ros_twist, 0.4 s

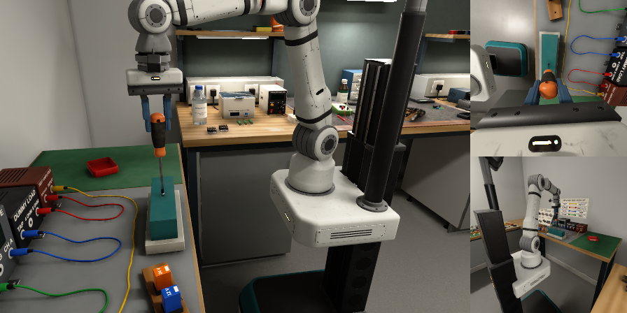R 526 187 264, 1 0 -100, 99 17 1, 31. Base. Camera 478 882 481, -17 -90 -39, -98 17 2

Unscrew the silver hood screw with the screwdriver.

twist: {linear: {x: -0.003, y: -0.002, z: 0.000}, angular: {x: -0.01, y: 0.01, z: 1.41}}
gripper: {position: 0.021}
cmd_vel: {linear: {x: 0.000, y: 0.000}, angular: {z: 0.000}}
